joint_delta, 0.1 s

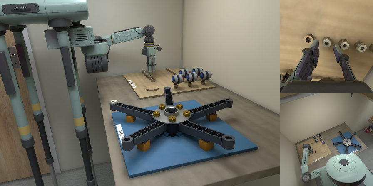R joints -91 96 76 117 -103 -100 145, 583 225 86, 0 0 -100, -14 99 0, 37. Torso joints 595. Base. Camera 181 -1066 419, 23 91 -35, 96 -26 -6

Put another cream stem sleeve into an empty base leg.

R500497504502504502495500
